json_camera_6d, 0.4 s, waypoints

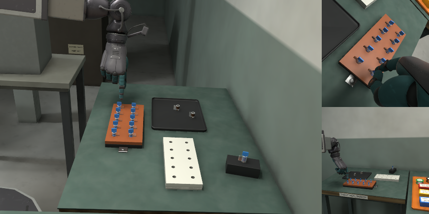R -139 -79 1021, -13 64 76, -1 77 -64, 0, tips 33 78 94, 29 110 116, 5 29 74, -8 26 68, -19 28 64. Base. Camera 495, 7 -88 -46
{"arm": {"position": [-0.139, -0.079, 1.021], "rotation": [0.992, 0.087, 0.091, -0.008, 0.767, -0.641], "gripper": 0.000, "thumb": [0.033, 0.078, 0.094], "index": [0.029, 0.110, 0.116], "middle": [0.005, 0.029, 0.074], "ring": [-0.008, 0.026, 0.068], "little": [-0.019, 0.028, 0.064]}, "base": [0.000, 0.000, 0.000]}

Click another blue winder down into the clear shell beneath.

{"arm": {"position": [-0.145, -0.071, 1.025], "rotation": [0.992, 0.090, 0.094, -0.009, 0.767, -0.641], "gripper": 0.000, "thumb": [0.033, 0.078, 0.094], "index": [0.029, 0.109, 0.116], "middle": [0.005, 0.029, 0.074], "ring": [-0.008, 0.026, 0.068], "little": [-0.018, 0.029, 0.064]}, "base": [0.000, 0.000, 0.000]}
